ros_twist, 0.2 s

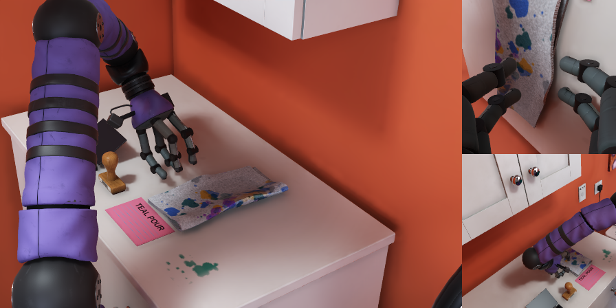R 413 297 54, 12 -63 -77, -15 75 -64, 42, tips 19 -29 147, 18 29 147, -18 29 147, -18 -28 147. Camera -149 -685 763, 49 70 -52, 83 -56 2

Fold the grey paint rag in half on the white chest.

twist: {linear: {x: -0.037, y: 0.146, z: 0.133}, angular: {x: 0.08, y: 0.04, z: -0.34}}
gripper: {position: 0.047}
thumb: {thumb_x: 0.000, thumb_y: -0.014, thumb_z: 0.000}
index: {index_x: 0.000, index_y: 0.017, index_z: 0.000}
middle: {middle_x: 0.000, middle_y: 0.017, middle_z: 0.000}
ring: {ring_x: 0.000, ring_y: -0.021, ring_z: 0.000}
